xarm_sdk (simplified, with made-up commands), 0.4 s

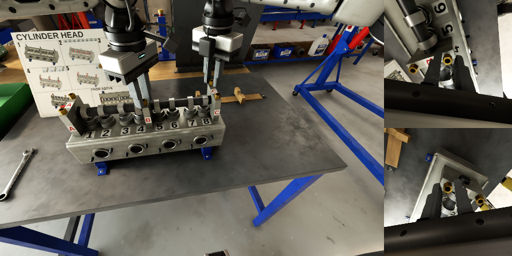R 512 -134 205, 0 0 -100, -78 -63 0, 21. L 449 53 205, 0 1 -100, -84 54 0, 21. Base. Head -9 46. Camera 120 -13 433, 68 -11 -72, -16 -99 0
right.set_servo_cartesian([512.2, -133.8, 205.2, -180.0, 0.1, -50.9])
right.set_gripper_position(161)
left.set_servo_cartesian([449.1, 52.6, 205.0, 179.8, 0.5, -122.8])
left.set_gripper_position(161)
base.move(0.0, 0.0, 0.0)
head.move(-9.2, 46.1)

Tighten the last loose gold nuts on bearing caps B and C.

right.set_servo_cartesian([512.2, -133.9, 205.9, -179.9, 0.1, 4.0])
left.set_servo_cartesian([449.0, 52.7, 205.3, 179.8, 0.6, -68.4])
